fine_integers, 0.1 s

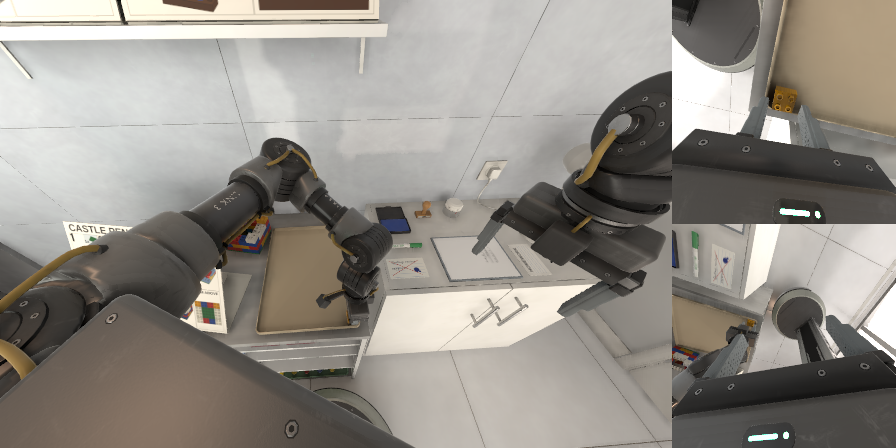R 381 -146 404, 0 0 -100, -51 -86 0, 110. L 377 86 50, 1 0 -100, 87 49 1, 42. Base. Camera 124 31 685, 63 27 -73, 39 -92 0
38086,-14577,40363,30320,-8224,-30,11000,37718,8555,4969,15837,27083,76,4245,0,0,0

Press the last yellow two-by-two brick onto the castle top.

38076,-14534,40372,30317,-8223,-26,11000,37730,8555,4456,15841,27078,71,4245,2,1,0
